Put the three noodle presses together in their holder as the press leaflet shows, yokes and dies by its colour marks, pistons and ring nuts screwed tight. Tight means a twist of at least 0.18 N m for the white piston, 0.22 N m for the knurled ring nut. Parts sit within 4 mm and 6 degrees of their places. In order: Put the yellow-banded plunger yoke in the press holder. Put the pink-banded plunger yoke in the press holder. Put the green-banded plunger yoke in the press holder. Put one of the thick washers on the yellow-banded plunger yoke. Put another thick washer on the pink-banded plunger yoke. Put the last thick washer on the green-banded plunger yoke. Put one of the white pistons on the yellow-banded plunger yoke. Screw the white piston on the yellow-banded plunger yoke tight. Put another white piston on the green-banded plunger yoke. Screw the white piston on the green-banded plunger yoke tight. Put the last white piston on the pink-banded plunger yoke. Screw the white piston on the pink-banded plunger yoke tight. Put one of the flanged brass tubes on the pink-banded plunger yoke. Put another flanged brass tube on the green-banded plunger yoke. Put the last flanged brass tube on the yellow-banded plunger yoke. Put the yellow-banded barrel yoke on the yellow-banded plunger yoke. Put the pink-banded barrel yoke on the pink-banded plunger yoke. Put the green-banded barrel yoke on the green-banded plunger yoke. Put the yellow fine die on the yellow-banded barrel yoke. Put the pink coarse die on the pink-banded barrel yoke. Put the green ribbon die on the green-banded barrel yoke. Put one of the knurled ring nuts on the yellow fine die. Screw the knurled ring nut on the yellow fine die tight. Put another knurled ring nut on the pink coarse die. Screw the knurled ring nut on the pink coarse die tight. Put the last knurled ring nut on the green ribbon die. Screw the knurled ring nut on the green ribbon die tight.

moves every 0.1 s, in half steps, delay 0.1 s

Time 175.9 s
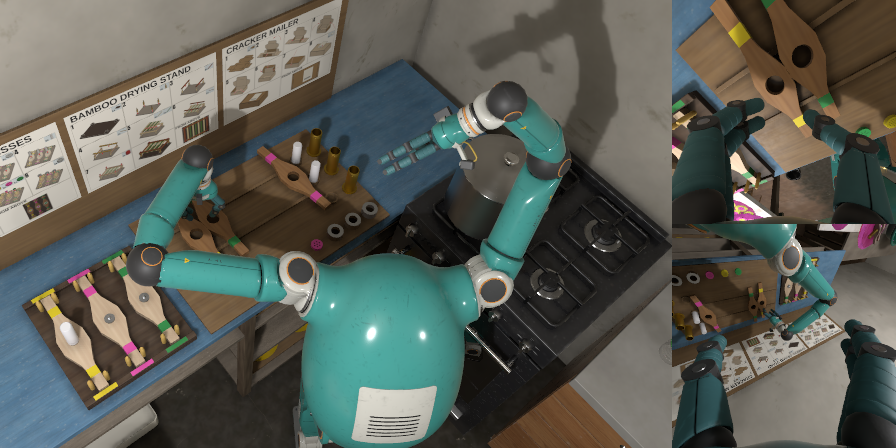C556 R574741448434575494448448432126t500425646i512574647m488574647e660753468 L466862487499600502598501519043t500530645i512471646m488471646e449804413

L559502580500436498500
L559502580500436498500
L559502580502436500500
L559502578502436500500e530486592
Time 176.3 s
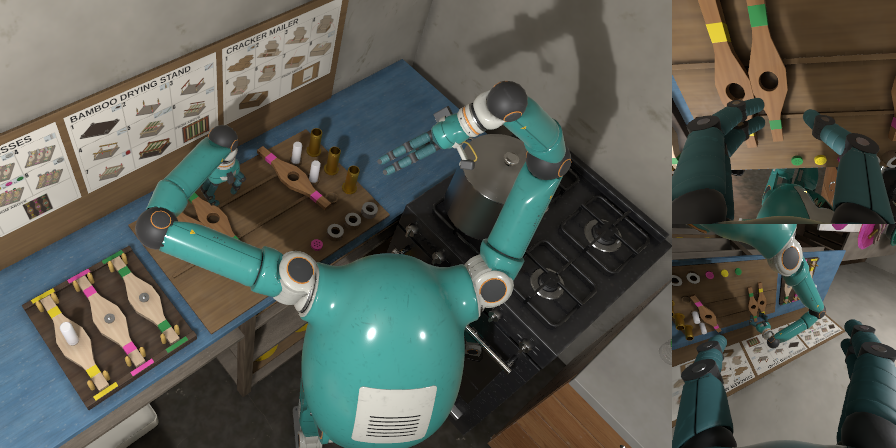C556 R574741448434575494448449432126t500425646i512574647m488574647e660753468 L479862504499600501578500563043t500530645i512471646m488471646e451802435

L559500578500436500500e536490593
L559498580502436500500e540494589
L559504580502436500500e544500585
L559502580502436500500e553494582
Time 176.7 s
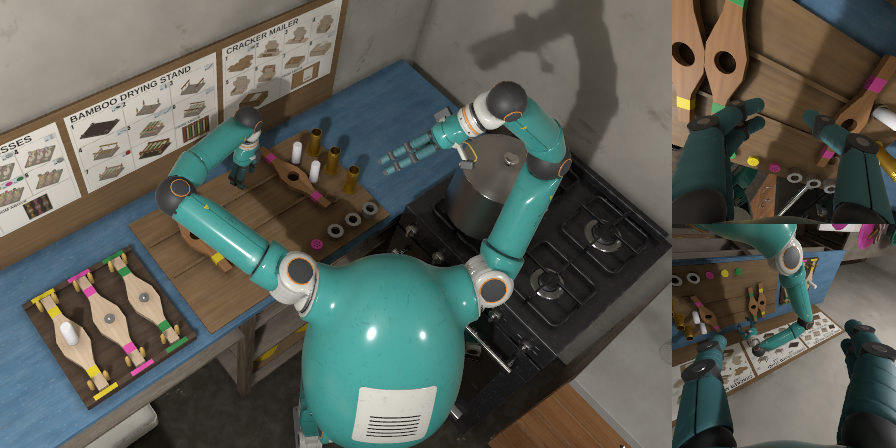C556 R574741448434575494448449432126t500425646i512574647m488574647e660753468 L492863522499600501539500592043t500530645i512471646m488471646e459800456

L559502578500436498500
L559498582502434498500
L557502580500436500500
L561502580500436500500
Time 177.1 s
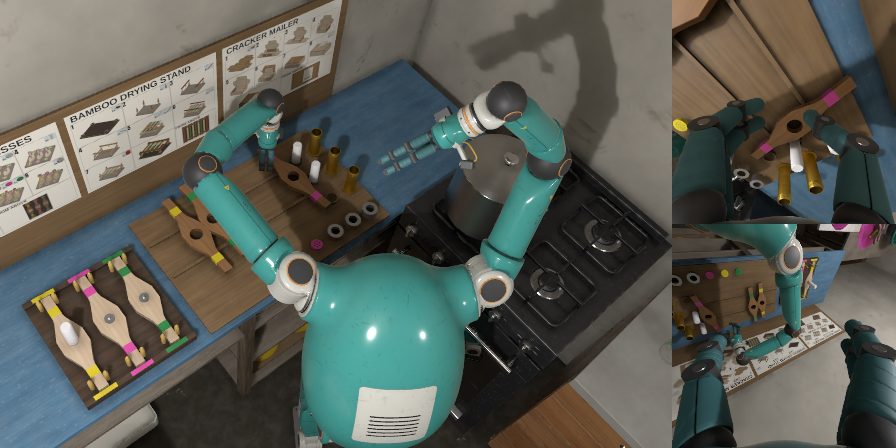C556 R574741448434575494448448432126t500425646i512574647m488574647e660753468 L505863540500600500490500600043t500530645i512471646m488471646e472800474

L561502580502436502500
L557502578502438502500
L553504572502442500500
L540514555502456500500
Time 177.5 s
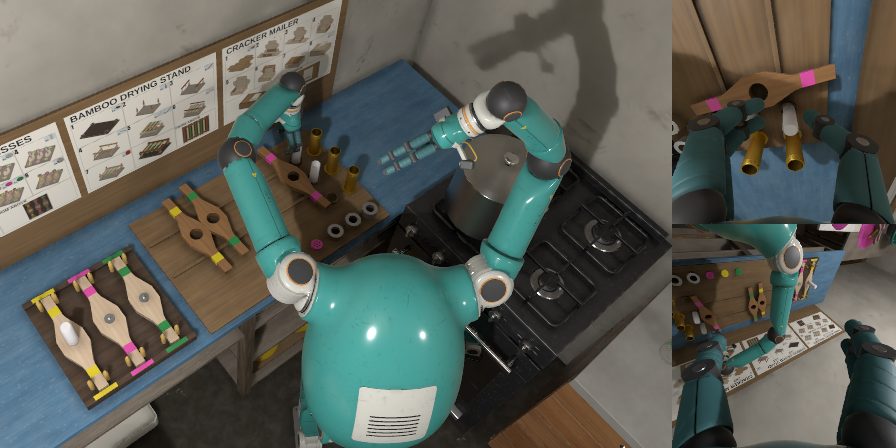C556 R574741448434575494448449432126t500425646i512574647m488574647e660753468 L519863558500600500445500583043t500530645i512471646m488471646e491803489

L526520536502472500500
L511514517
L502504506502496500500
hold
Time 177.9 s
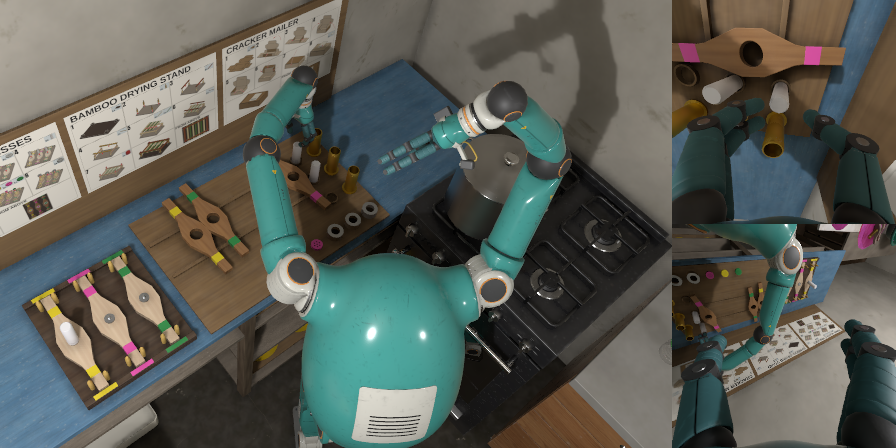C556 R574741448434575494448448432126t500425646i512574647m488574647e660753468 L525866566500600500427500568043t500530645i512471646m488471646e503807495

L500500500
L502504500
L506524496
L509546493
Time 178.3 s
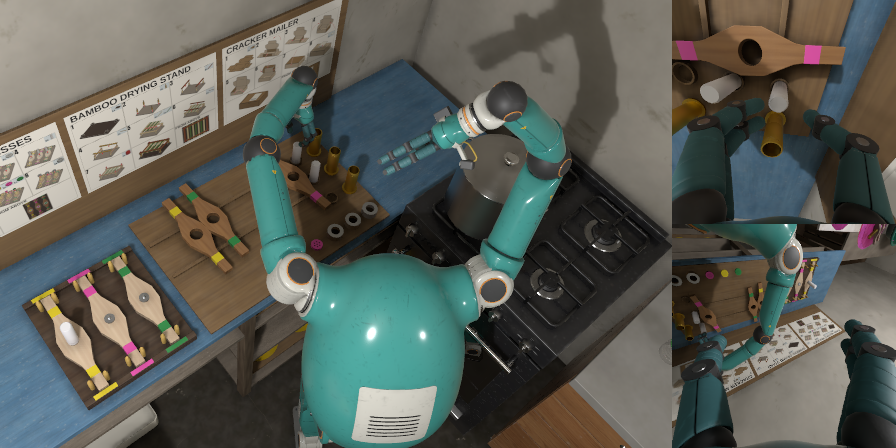C556 R574741448434575494448448432126t500425646i512574647m488574647e660753468 L525867566500600500426500568043t500530645i512471646m488471646e503807495

L504552494
L502544498
L502526498
hold
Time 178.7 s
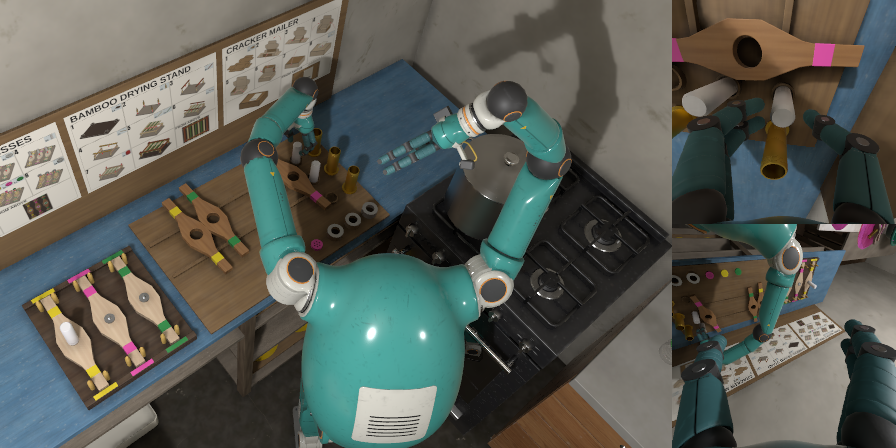C556 R574741448434575494448448432126t500425646i512574647m488574647e660753468 L526877565500600500427500568043t500530645i512471646m488471646e501811495

L500500500
hold
Lt500496500i500503500m500504500
Li500504500m500505500
Lt500495500m500505500
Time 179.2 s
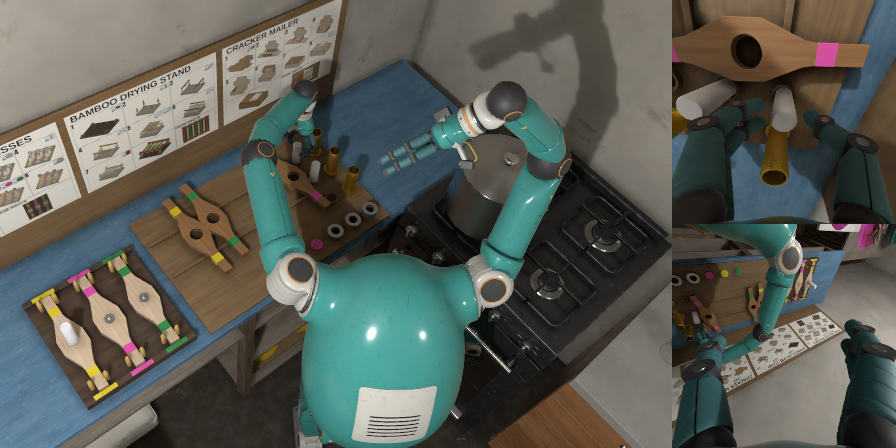C556 R574741448434575494448448432126t500425646i512574647m488574647e660753468 L527878565500600500427500568041t500529645i512471646m488472646e501812495

Lt500496500i500504500m500505500
Lt500496500i500504500m500505500
Lt500496500i500504500m500505500
Lt500496500i500504500m500505500
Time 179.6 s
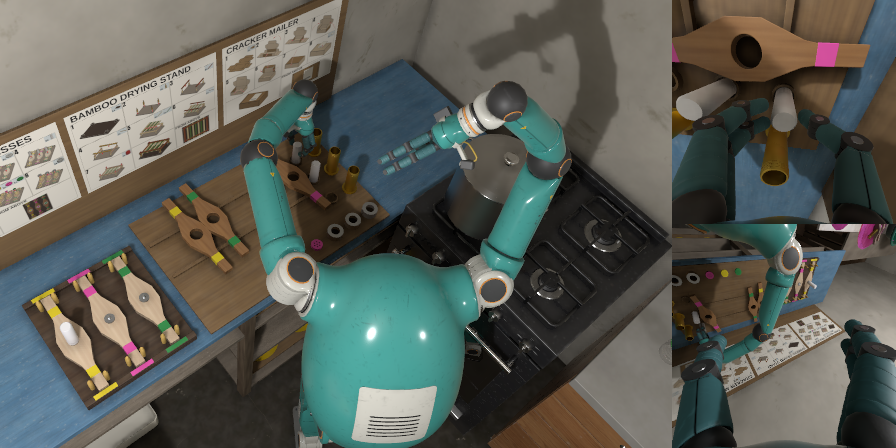C556 R574741448434575494448448432126t500425646i512574647m488574647e660753468 L527878565500600500427500568030t500524645i512476646m488478646e501812495

Lt500496500i500504500m500505500
Lt500496500i500504500m500505500
Lt500501500i500504500m500499500
Li500504501m500499500
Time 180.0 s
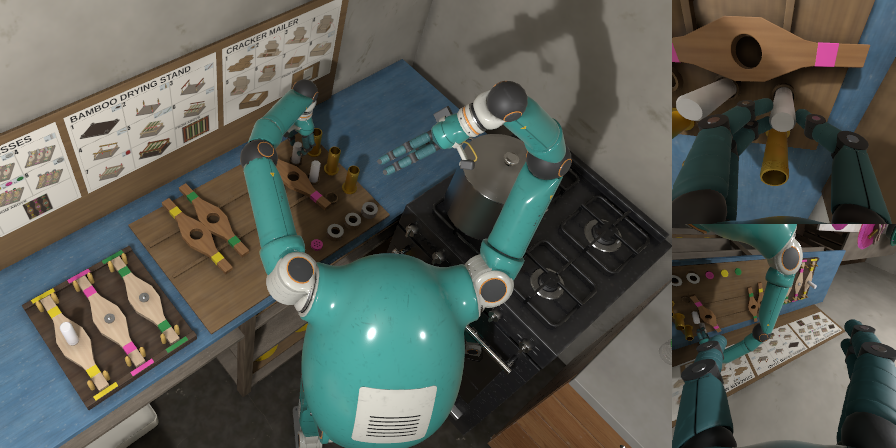C556 R574741448434575494448448432126t500425646i512574647m488574647e660753468 L527878565500600500427500568022t500520646i512481646m488482647e501812495

Lt500498499i500499500m500502499
Lt500491497i500503498m500507498
Lt500488496i500505497m500509497
L500496500t500488496i500508497m500510497
